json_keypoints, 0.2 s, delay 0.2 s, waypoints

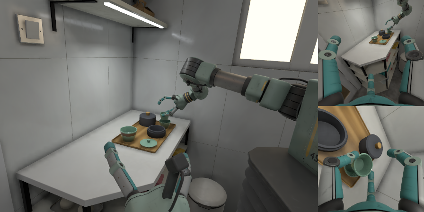R 442 -712 869, 78 -21 -59, 4 -92 38, 72, tips 0 -41 147, 44 25 146, -35 20 147. L 483 35 982, 26 -96 -7, -91 -27 30, 142, tips 0 82 147, 71 -41 147, -71 -41 147. Base. Camera 459 324 1202, 2 -96 -29, -100 -4 7
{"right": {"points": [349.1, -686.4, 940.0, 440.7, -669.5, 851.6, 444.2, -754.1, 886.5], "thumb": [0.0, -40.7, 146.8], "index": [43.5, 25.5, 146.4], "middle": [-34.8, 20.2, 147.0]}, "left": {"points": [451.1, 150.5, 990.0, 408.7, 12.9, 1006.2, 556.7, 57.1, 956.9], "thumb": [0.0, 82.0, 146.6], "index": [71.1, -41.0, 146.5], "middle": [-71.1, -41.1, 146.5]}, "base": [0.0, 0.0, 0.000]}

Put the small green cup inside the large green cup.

{"right": {"points": [347.1, -688.5, 914.4, 439.0, -678.7, 828.8, 441.9, -749.3, 857.9], "thumb": [0.0, -32.4, 144.6], "index": [44.0, 25.6, 146.1], "middle": [-26.7, 9.1, 144.0]}, "left": {"points": [451.1, 151.1, 989.8, 408.7, 13.5, 1006.0, 556.7, 57.7, 956.8]}, "base": [0.1, -0.4, 0.000]}
